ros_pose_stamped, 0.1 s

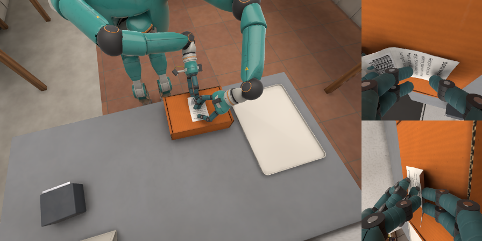R 507 186 112, 85 -5 -53, -53 4 -85, 0, tips 0 -9 144, 12 8 146, -12 7 146. L 579 180 105, -20 -63 -75, 98 -7 -21, 21, tips 0 19 145, 12 -20 147, -12 -19 147. Base. Camera 873 25 753, -39 10 -92, 27 96 -1
right_pose: {position: {x: 0.5070, y: 0.1863, z: 0.1118}, orientation: {x: -0.596, y: 0.640, z: -0.353, w: 0.333}}
right_gripper: {position: 0.0000}
right_thumb: {thumb_x: 0.0000, thumb_y: -0.0089, thumb_z: 0.1444}
right_index: {index_x: 0.0115, index_y: 0.0080, index_z: 0.1461}
right_middle: {middle_x: -0.0115, middle_y: 0.0073, middle_z: 0.1464}
left_pose: {position: {x: 0.5792, y: 0.1802, z: 0.1051}, orientation: {x: 0.658, y: 0.665, z: -0.316, w: 0.159}}
left_gripper: {position: 0.0208}
left_thumb: {thumb_x: 0.0000, thumb_y: 0.0186, thumb_z: 0.1450}
left_index: {index_x: 0.0115, index_y: -0.0198, index_z: 0.1469}
left_middle: {middle_x: -0.0115, middle_y: -0.0187, middle_z: 0.1466}
base: {forward: 0.0000, left: 0.0000, turn_left: 0.000}

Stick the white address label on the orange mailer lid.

right_pose: {position: {x: 0.5061, y: 0.1868, z: 0.1121}, orientation: {x: -0.597, y: 0.639, z: -0.353, w: 0.333}}
right_gripper: {position: 0.0073}
right_thumb: {thumb_x: 0.0000, thumb_y: -0.0135, thumb_z: 0.1444}
right_index: {index_x: 0.0115, index_y: 0.0125, index_z: 0.1456}
right_middle: {middle_x: -0.0115, middle_y: 0.0128, middle_z: 0.1458}
left_pose: {position: {x: 0.5781, y: 0.1804, z: 0.1006}, orientation: {x: 0.658, y: 0.665, z: -0.316, w: 0.157}}
left_gripper: {position: 0.0226}
left_thumb: {thumb_x: 0.0000, thumb_y: 0.0215, thumb_z: 0.1461}
left_index: {index_x: 0.0115, index_y: -0.0178, index_z: 0.1468}
left_middle: {middle_x: -0.0115, middle_y: -0.0189, middle_z: 0.1467}
base: {forward: 0.0000, left: 0.0002, turn_left: 0.000}
